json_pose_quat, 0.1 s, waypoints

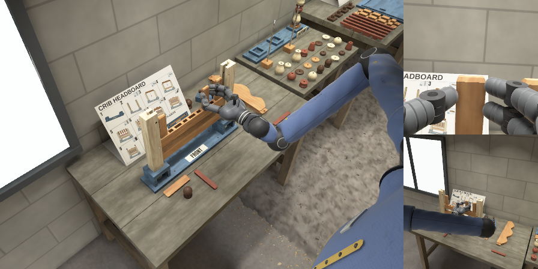R 816 -401 1023, 99 -12 0, -12 -99 -1, 29, tips 0 -26 176, 15 25 178, -15 25 177. Base. Camera 198 408 1889, 42 -53 -74, -78 -63 1
{"arm": {"position": [0.816, -0.401, 1.023], "rotation": [0.039, 0.705, -0.045, 0.707], "gripper": 0.029, "thumb": [0.000, -0.026, 0.176], "index": [0.015, 0.025, 0.178], "middle": [-0.015, 0.025, 0.177]}, "base": [0.000, 0.000, 0.000]}

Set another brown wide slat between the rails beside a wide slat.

{"arm": {"position": [0.816, -0.401, 1.022], "rotation": [0.039, 0.706, -0.040, 0.706], "gripper": 0.015, "thumb": [0.000, -0.013, 0.172], "index": [0.015, 0.015, 0.175], "middle": [-0.015, 0.016, 0.175]}, "base": [-0.001, 0.000, 0.000]}
